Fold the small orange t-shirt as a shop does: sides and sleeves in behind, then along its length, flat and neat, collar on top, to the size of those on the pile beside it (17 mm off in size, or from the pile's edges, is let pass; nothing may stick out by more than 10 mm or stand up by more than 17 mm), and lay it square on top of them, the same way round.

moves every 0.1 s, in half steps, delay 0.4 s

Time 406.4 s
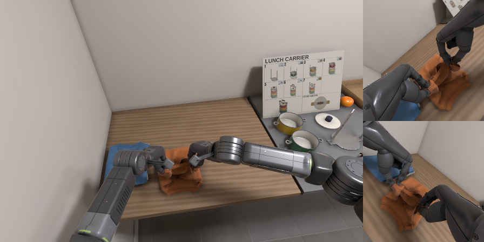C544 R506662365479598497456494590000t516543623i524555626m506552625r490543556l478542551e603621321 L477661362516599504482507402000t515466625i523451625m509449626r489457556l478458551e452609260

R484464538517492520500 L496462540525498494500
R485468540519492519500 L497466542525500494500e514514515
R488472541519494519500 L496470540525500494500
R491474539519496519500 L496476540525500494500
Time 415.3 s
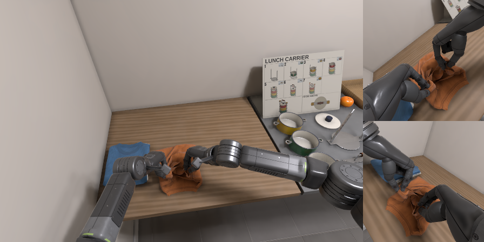C544 R502670365471595489451495587000t516543623i524555626m506552625r490543556l478542551e603626321 L477671362521598501480505402000t515466625i523451625m509449626r489457556l478458551e452616261

R513514494503506489500 L501516494
R510518494501506490500i497489496e489496497 L502518496498500501500
R509522495 L502516496498500501500
R504518495498504497500 L503512498
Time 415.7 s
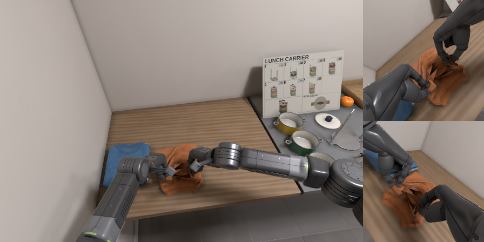C544 R506671364481598493455497589000t516543623i524555626m506552625r490543556l478542551e603624321 L477672360514599499481502402000t515466625i523451625m509449626r489457556l478458551e452614260

R503512498499502498500m499492496
R503504498 L503502498
hold
hold
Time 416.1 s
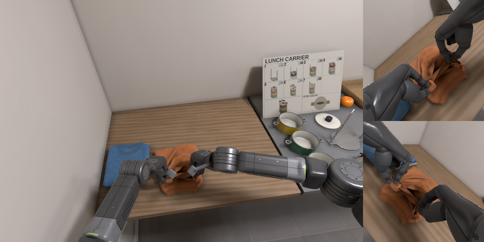C544 R508675363487599495458499591000t516543623i524555626m506552625r490543556l478542551e602624321 L477675359513599498481500402000t515466625i523451625m509449626r489457556l478458551e452615261

hold
hold
hold
hold
R501496497 L501496497497500499500
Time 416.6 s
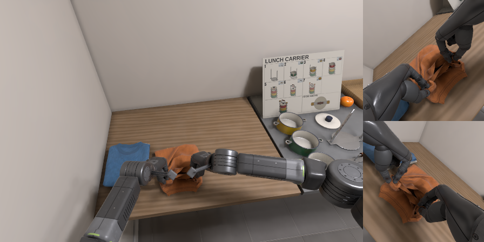C544 R508677363488599495459500591000t516543623i524555626m505552625r490543556l478542551e601624321 L477677359513599498481500402000t515466625i523451625m509449626r489457556l478458551e452615261

R497496495 L500496496
R493496493497500499500 L499496494
R490496492 L496496493498502501500
R490496492497500499500 L496494493497502502500
R492496491497500499500 L496494493496500500500
R493496493 L497496495
R496496493497500499500 L497496495497500499500
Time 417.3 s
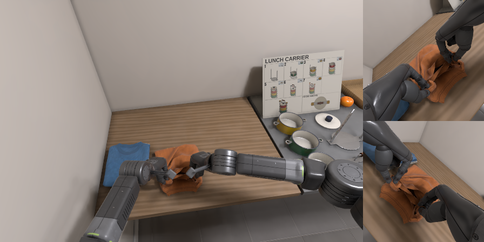C544 R508676362488599494459500591000t516543623i524555626m505552625r490543556l478542551e601624321 L477677359514599496481499402000t515466625i523451625m509449626r489457556l478458551e452615261

hold
hold
hold
hold
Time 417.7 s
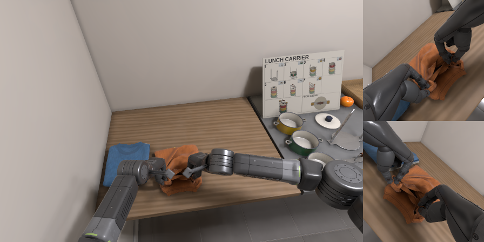C544 R506676361488599492459503591000t516543623i524555626m505552625r490543556l478542551e598624320 L476676358513599494481497402000t515466625i523451625m509449626r489457556l478458551e452615261

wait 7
Rt501513494i498490496m500494496 L502496496501500502500t502478492i498509496m497509495r500500501
Rt500501498i499500498m501503499r500498503l500500501 Lt501490496i501498500m498499498r500501502l501502502
R502496496t499485501i500512499m501515500r500498507l501498505 L501496494t500506499i502482502m498485500r500502505l501502506
R504496495t499479502i500516500m501520501r500498508l501498508 Lt500513499i500479500m499481499r500502509l501502507
R504494495t499478502i500516500m500517501 L501496494t500517500i500480499m499480500
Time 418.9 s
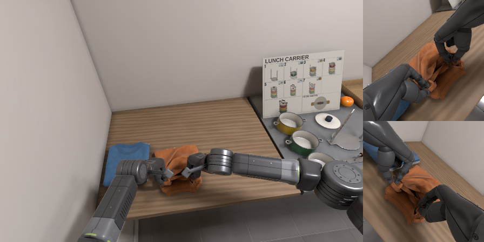C544 R505676360489599491459503591000t516543623i524555626m505552625r490543556l478542551e598624320 L475676357514599493481496402000t515466625i523451625m509449626r489457556l478458551e452615261

R504494495t500489501i500508501m500508501r500499503l500499504 L504494495501500502500t500510501i499490499m499490500l500501504
Ri500502500r500500502 L503494493t500503500m500497500r500500502
R504494495
R504494495r500500501 L501494494i500501500
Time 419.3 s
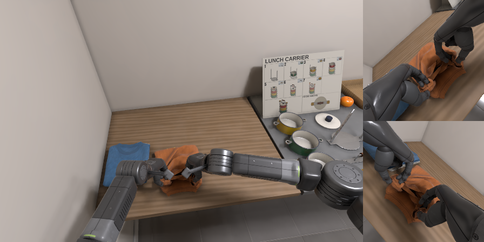C544 R505676360489599491459503591024t515529624i524567625m507568625r490541563l479539557e598624320 L475676357513599494481496402023t515472624i524434626m507434625r490460563l479461557e452615260

R503492493 L502492496
R503490493 L501488494
R504488495 L501488494
R505486497 L501486494
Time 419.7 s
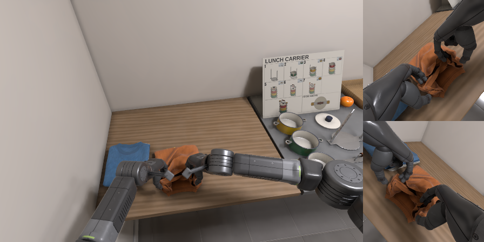C544 R506675359489599491459503591035t515521625i524572625m506572626r490541566l478539560e598624320 L475676356512599494481497402035t515478624i524428626m506428625r490460566l478461560e451614259

R507486496501500502500 L501484494500498500500e499488498
R507482496 L500480493502498499500e496484493
R509478495 L499478494503496501500e495486491
R510474496504500502500 L497476492504496500500e492492491
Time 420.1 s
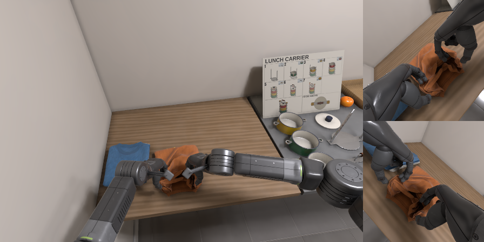C544 R506674359489599491459503591035t515521625i524572625m506572626r490540566l478539560e599623320 L475674355512599494481497402035t515478624i524428626m507428625r490460566l478461560e450614258

R511474495 L499474494504496500500e493490488
R511472495506500501500 L496470493506496499500
R512468497506500501500 L496468493506494499500
R514466496507500503500 L496466493506494499500
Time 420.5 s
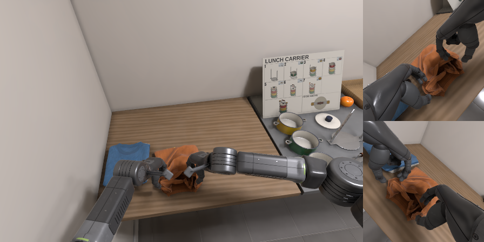C544 R507671358488599492459503591035t515521625i524572625m506572626r490540566l478539560e600622321 L474671354512599495482498402035t515478624i524428626m507428625r490460566l478461560e449611257

R514466496505500504500 L496466493504494500500
R510476496 L497476495
R506488499
L502496499
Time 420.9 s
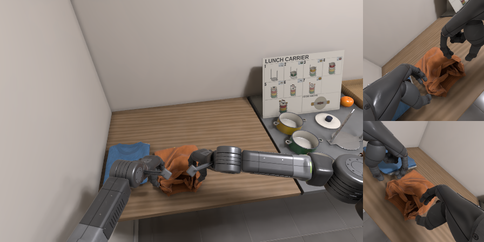C544 R509666358487599496459499591035t515521625i524572625m506572626r490540566l478539560e603620321 L473666354514599500486502401035t515478624i524428626m507428625r490460566l478461560e447609254

hold
hold
hold
R500498496 L500496496 B500498500
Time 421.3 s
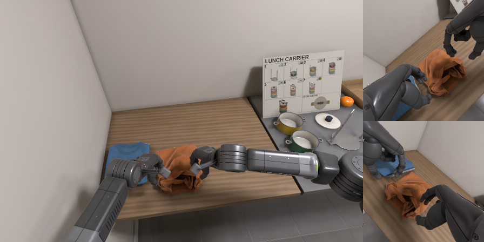C544 R510662358485599497459497591035t515521625i524572625m506572626r490540566l478539560e606618322 L472662353514599502488503401035t515478624i524428626m507428625r490460566l478461560e446607252

R497498495 L497496495 B501496501
R493498493500502500500e487492498 L494496494 B502493502
R491498494 L491498494 B502491502
R489498490 L488498491 B502489502
R487496487 L485498488502502499500 B502488503
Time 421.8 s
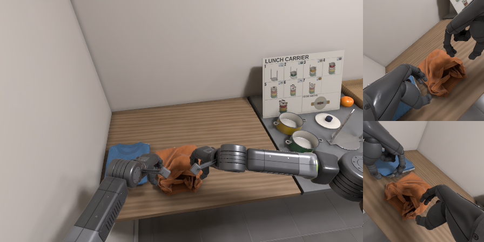C544 R510662357485599497459497591035t515521625i524572625m506572626r490540566l478539560e606618322 L472662353514599501488503401035t515478624i524428626m507428625r490460566l478461560e446607252

R483496484 L485496488 B503487504
R480496487500502500500 L483498487500502500500 B503486504
R480498487 L480498487 B503485503
R482498485500502500500 L481498488500502500500 B503484503
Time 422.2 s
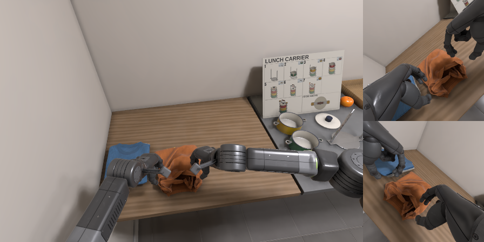C544 R510662358486599497460497591035t515521625i524572625m506572626r490540566l478539560e606617324 L473662353514599502488503401035t515478624i524428626m507428625r490460566l478461560e448607252

R481496484503502501500 L480496487 B503483504
R482496485 L480496487501502502500 B503484504
R481498484500502500500 L480498487 B503485504
R482498485 L480498487500502500500e496498493 B503485504
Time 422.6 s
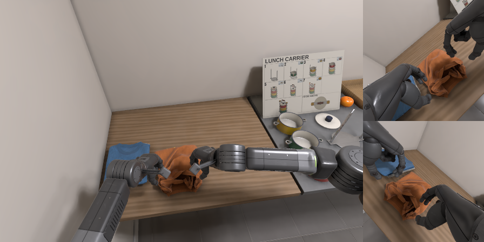C544 R510662358486599497459497591035t515521625i524572625m506572626r490540566l478539560e606617326 L473662353514599502488503401035t515478624i524428626m507428625r490460566l478461560e451608251

R482498485500502500500 L481498488 B503486504
R486498490 L485496491500502500500 B503488503
R486496490 L488496491 B503490502
R489498490 L490498492 B502491502
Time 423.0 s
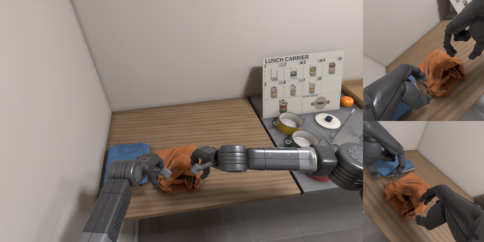C544 R510662358486599498460496591035t515521625i524572625m506572626r490540566l478539560e607617329 L473662353514599502488504401035t515478624i524428626m507428625r490460566l478461560e455609250

R492498491 L493498493 B501493501
R496498493 L497498495 B500495501
L500496496
hold
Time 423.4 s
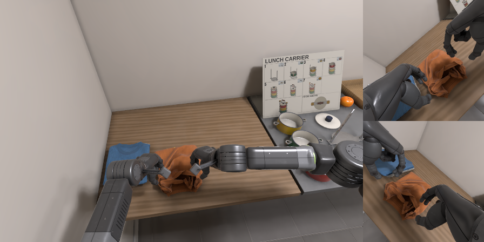C544 R510662358486599498459496591035t515521625i524572625m506572626r490540566l478539560e607617331 L473662353514599502488504401035t515478624i524428626m507428625r490460566l478461560e459609251

hold
hold
hold
L502496499
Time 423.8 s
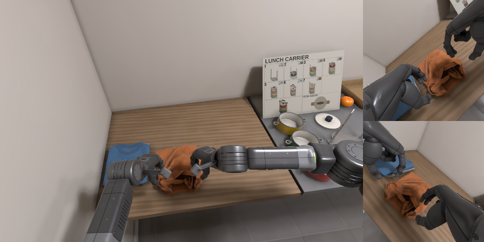C544 R510662357486599498459496591035t515521625i524572625m506572626r490540566l478539560e607617331 L473662353514599502488504401035t515478624i524428626m507428625r490460566l478461560e460609250

L494496494503498501500
L485496491506494501500
L475498487509492504500
L470500486512490504500
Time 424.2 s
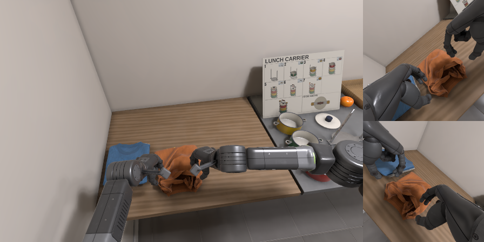C544 R510662357486599498459496591035t515521625i524572625m506572626r490540566l478539560e607617331 L473662353514599502488504401035t515478624i524428626m507428625r490460566l478461560e460609250

L464500484513490506500
L461502482515488505500
L458502481516486507500
L455504481516484507500
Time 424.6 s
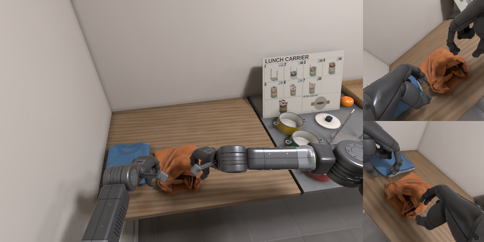C544 R510662357486599498459496591035t515521625i524572625m506572626r490540566l478539560e607617331 L469662351512599507492508401035t515478624i524428626m507428625r490460566l478461560e459610247

L454506483518484506500
L454508486519482507500e491502470
L455512488519482507500
L456512490519482507500
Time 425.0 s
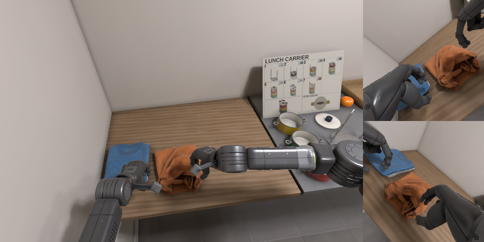C544 R510662357486599498459496591035t515521625i524572625m506572626r490540566l478539560e607617331 L461663349508598517500517401035t515478624i524428626m507428625r490460566l478461560e456611240

L457522487520480509500
L460530489520482509500
L469536491516484507500
L475538494512488504500
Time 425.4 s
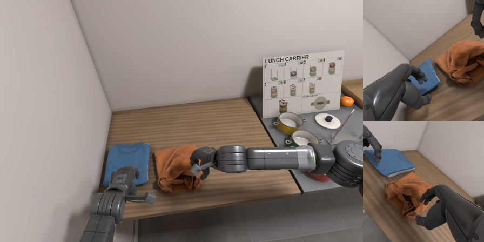C544 R510662357486599498459496591035t515521625i524572625m506572626r490540566l478539560e607618331 L451665347501596529510529405035t515478624i524428626m507428625r490460566l478461560e454612233

L483540496
L490540499504496502500
L498538504
L500534504
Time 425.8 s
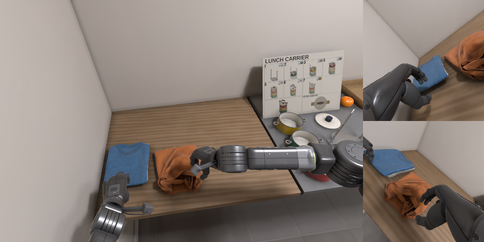C544 R510662357486599498459496591035t515521625i524572625m506572626r490540566l478539560e607618331 L444670345493592538518539410035t515478624i524428626m507428625r490460566l478461560e453616229

L502520503
hold
L502498499
hold
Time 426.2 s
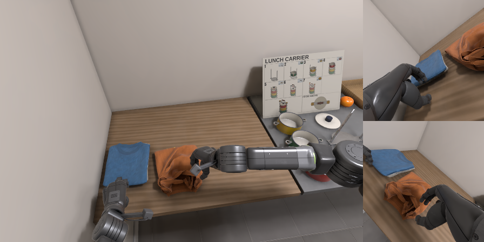C544 R510662357486599498459496591035t515521625i524572625m506572626r490540566l478539560e607618331 L441679345491591541521542412035t515478624i524428626m507428625r490460566l478461560e454623229

hold
L503498501
L502500503
L501500506
L501500506
L501498506
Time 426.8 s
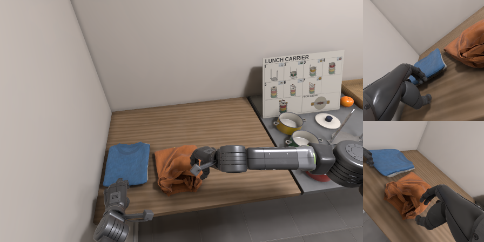C544 R510662357486599498459496591035t515521625i524572625m506572626r490540566l478539560e607618331 L441681346490591541521542412035t515478624i524428626m507428625r490460566l478461560e454625230

L504498507i500499500
L505498509
L508498509
L508498509
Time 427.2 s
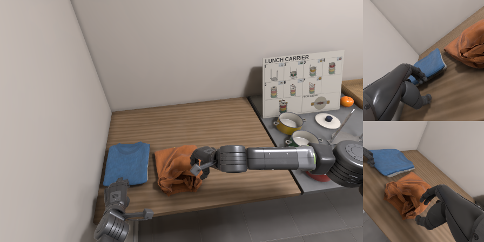C544 R510662357486599498459496591035t515521625i524572625m506572626r490540566l478539560e607618331 L441682347490591541521542412035t515478624i524429625m507428625r490460566l478461560e454625231

L510498508
L510496508
L511496507
L510496505m500500501
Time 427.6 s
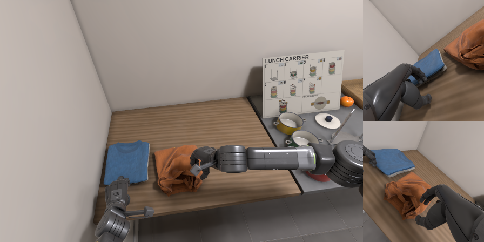C544 R510662357486599498459496591035t515521625i524572625m506572626r490540566l478539560e607618331 L441682349490591541521542412035t515478624i524428625m506428625r490460566l478461560e455625233

L509498504
hold
Lm500499500
hold
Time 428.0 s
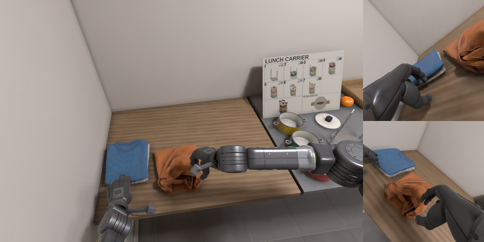C544 R510662357486599498459496591035t515521625i524572625m506572626r490540566l478539560e607618331 L442682350490591541521542412035t515478624i524428625m506428625r490460566l478461560e455626234

hold
L502486496
L502476492
L503466489
L505462492500502500500
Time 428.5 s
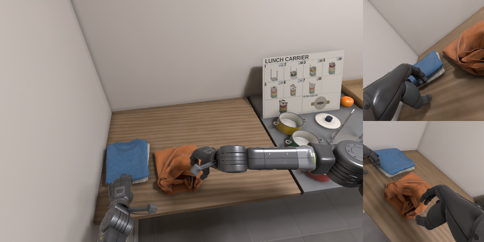C544 R510662357486599498459496591035t515521625i524572625m506572626r490540566l478539560e607618331 L443682351490591541521542412035t515478624i524428625m506428625r490460566l478461560e455626235

L504456502503502501500e498472501
L506452513
L509454525506500501500
L510460536
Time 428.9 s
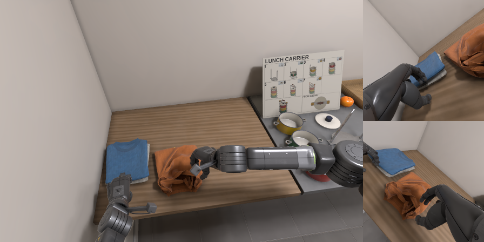C544 R510662357486599498459496591035t515521625i524572625m506572626r490540566l478539560e607618331 L443678350490591541521542412035t515478624i524428625m506428625r490460566l478461560e455624233

L512472549
L513486555503500501500
L515496562
L515496566
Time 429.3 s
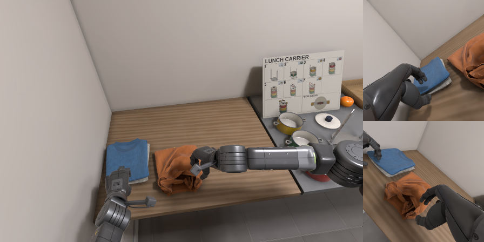C544 R510662357486599498459496591035t515521625i524572625m506572626r490540566l478539560e607617331 L444671352490590543520544412035t515478624i524428625m506428625r490460566l478461560e455620234

L516496572
L517496574
L517498569
L517498565e548488578
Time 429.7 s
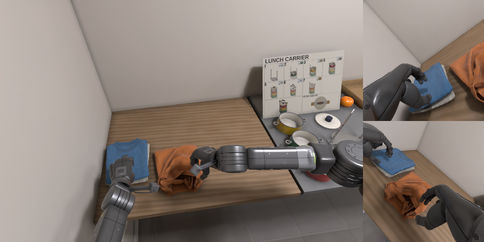C544 R510662357486599498459496591035t515521625i524572625m506572626r490540566l478539560e607617331 L446668364490589544520545413035t515478624i524428625m506428625r490460566l478461560e457619243

L514500557e549492571
L513500551
L510508543
L510516536
